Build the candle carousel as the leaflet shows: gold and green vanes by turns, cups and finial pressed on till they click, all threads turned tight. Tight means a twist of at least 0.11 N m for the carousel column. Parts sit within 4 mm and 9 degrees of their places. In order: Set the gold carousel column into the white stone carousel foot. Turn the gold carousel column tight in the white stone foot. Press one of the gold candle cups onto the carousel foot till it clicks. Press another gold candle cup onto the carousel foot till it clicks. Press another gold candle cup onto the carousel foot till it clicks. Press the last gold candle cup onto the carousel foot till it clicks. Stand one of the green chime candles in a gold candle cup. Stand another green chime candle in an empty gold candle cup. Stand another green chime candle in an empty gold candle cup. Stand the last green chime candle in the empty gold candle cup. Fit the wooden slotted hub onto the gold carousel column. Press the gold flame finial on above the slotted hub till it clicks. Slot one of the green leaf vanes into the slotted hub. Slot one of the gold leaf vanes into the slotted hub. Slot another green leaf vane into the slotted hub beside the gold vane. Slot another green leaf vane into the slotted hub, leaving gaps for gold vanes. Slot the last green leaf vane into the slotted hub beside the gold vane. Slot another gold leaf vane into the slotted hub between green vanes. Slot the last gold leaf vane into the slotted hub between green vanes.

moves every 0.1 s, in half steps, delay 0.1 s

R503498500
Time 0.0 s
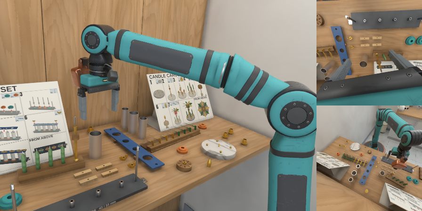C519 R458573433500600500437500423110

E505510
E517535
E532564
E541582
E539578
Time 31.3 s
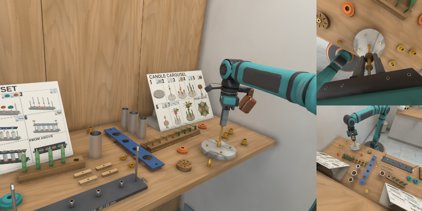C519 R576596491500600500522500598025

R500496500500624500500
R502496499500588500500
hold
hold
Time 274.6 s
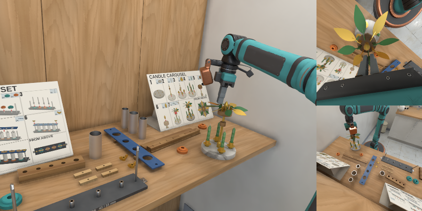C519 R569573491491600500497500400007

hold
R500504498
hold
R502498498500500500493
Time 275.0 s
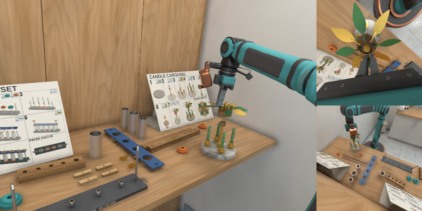C519 R569575492491600500497500400007

R502498498
hold
hold
hold
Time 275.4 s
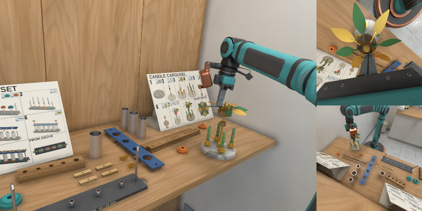C519 R569575492491600500497500400001

hold
R502498498500500500510
R502498498500500500506
hold
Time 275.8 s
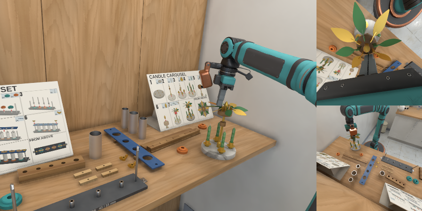C519 R569575492491600500497500400002

R500498498
hold
hold
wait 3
R502480498
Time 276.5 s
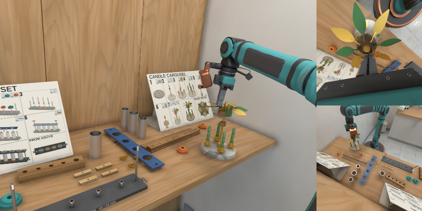C519 R569575492491600500497500400003

R502458498
R502424498
R502400498500500500540
R502384498500500496540
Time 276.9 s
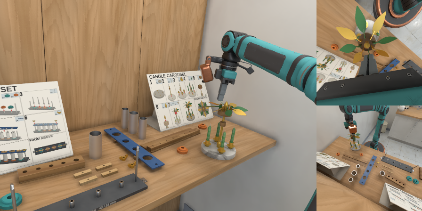C519 R569567492491600500497500400003

R502388498500500492540
R504416496500500488540
R504448496500500486540
R504476496500500488537
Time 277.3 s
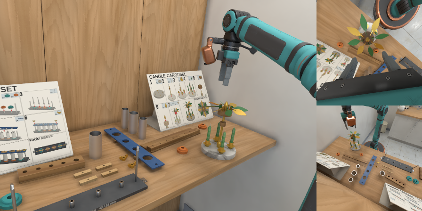C519 R569550492496600500497500400083

hold
R502498498
hold
hold
hold
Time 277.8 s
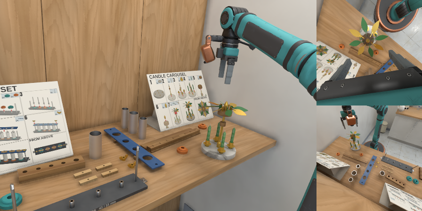C519 R569549491500600500497500400109

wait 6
R502500498
hold
hold
hold
R502510500500512502485
R502528504500528504460
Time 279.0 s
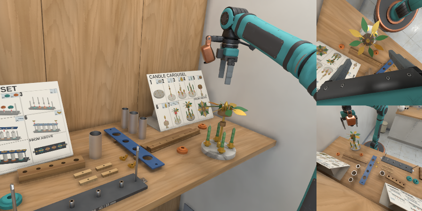C519 R569549491500600500497500400109

R504554510500554506460
R507572513503574508460
R509586517504586509463
R510586518505586509470
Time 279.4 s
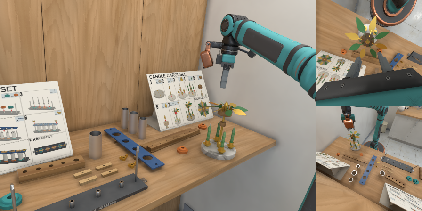C519 R570557493497600500471500404038

R507572515505572506500
R505554511505554504500
R504528505504530502500
R503510500503514503500
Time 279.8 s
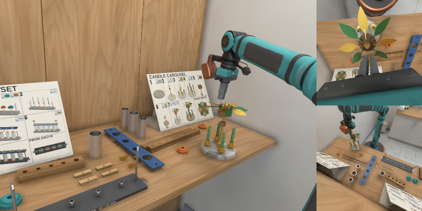C519 R571570496494600505431500427006

R501500499
hold
hold
hold
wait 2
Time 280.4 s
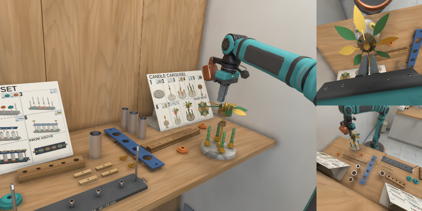C519 R571572497494600506427500432006

hold
R501504499
R501512499
R500518497
R500516497
R500510497
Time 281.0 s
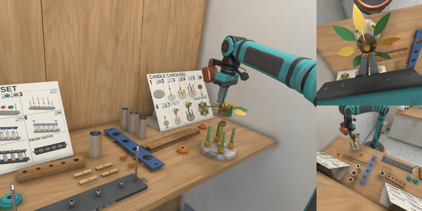C519 R571574497494600506427500432006

hold
hold
R501498499501500499494
hold
